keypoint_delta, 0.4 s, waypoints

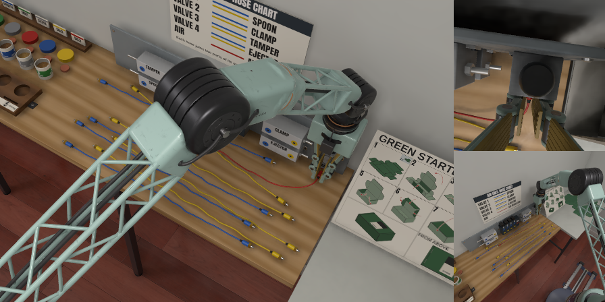R 329 1180 763, 0 100 0, 86 0 -51, 11. Base. Camera 2098, 4 82 57, 100 -5 0

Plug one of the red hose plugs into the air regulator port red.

R500499500490500505510500494 B500500500
